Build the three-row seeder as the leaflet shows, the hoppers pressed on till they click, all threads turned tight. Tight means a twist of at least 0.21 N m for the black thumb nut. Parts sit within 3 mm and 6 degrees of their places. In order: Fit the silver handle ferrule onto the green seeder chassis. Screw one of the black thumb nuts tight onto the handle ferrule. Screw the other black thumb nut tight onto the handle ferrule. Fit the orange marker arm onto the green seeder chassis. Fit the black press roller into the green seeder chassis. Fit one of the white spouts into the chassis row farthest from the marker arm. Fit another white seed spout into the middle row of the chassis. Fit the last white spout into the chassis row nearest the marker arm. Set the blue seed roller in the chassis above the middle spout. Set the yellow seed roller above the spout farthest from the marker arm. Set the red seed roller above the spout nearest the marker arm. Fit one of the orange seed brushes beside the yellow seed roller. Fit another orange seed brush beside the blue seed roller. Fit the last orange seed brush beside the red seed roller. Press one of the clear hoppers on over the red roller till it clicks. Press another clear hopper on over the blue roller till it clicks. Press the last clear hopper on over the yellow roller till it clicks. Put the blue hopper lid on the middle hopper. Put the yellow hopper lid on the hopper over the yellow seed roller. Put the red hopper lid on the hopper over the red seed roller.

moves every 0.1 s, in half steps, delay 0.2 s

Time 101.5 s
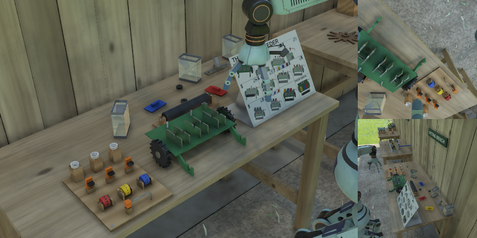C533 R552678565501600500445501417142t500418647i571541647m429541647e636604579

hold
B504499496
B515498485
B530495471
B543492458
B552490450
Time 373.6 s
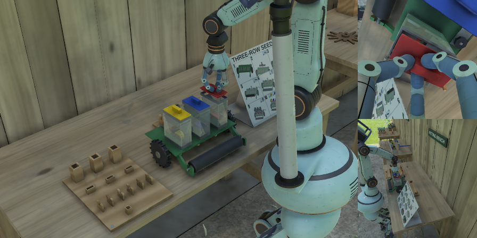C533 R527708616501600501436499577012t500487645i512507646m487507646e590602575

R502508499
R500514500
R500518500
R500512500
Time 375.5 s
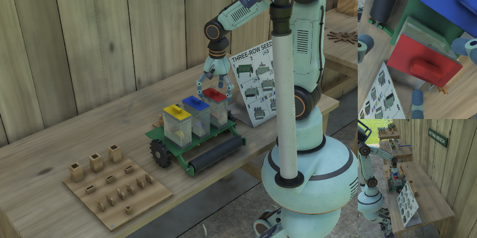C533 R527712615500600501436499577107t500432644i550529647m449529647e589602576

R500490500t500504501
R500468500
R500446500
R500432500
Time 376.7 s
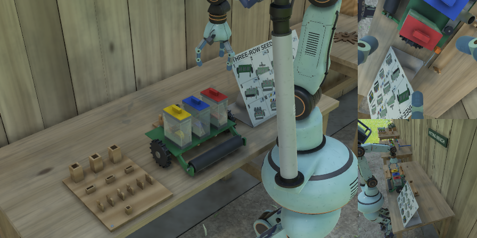C533 R527679615500600501436499577104t500440647i552530647m448530647e600602569

hold
hold
hold
hold
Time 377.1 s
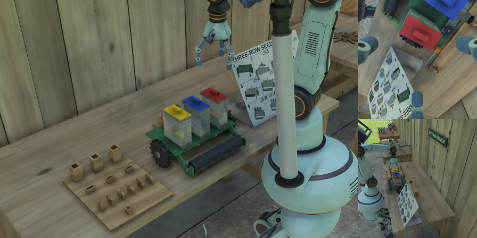C533 R527679615500600501436499577104t500440647i552530647m448530647e600602569

hold
hold
hold
hold
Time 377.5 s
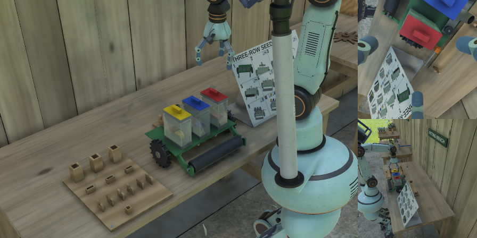C533 R527679615500600501436499577104t500440647i552530647m448530647e600602569

done
